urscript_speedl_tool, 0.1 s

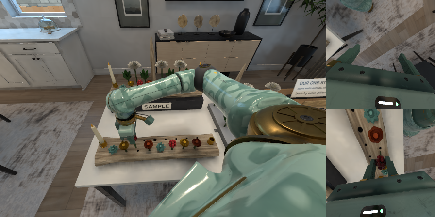R -129 466 297, 0 100 0, 5 0 -100, 29. L -500 295 -168, 0 100 0, -73 0 -68, 110. Base. Head -43 44. Camera 604, 0 70 72, 100 0 0

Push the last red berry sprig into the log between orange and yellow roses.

speedl(in_tool([0.013, 0.000, 0.031, 0.00, 0.00, 0.00]), a=5) # right
rq_move(197) # right
speedl(in_tool([0.000, 0.000, 0.000, 0.00, 0.00, 0.00]), a=5) # left
rq_move(0) # left
set_base([0.000, 0.000, 0.00])
set_head([0.00, 0.00])
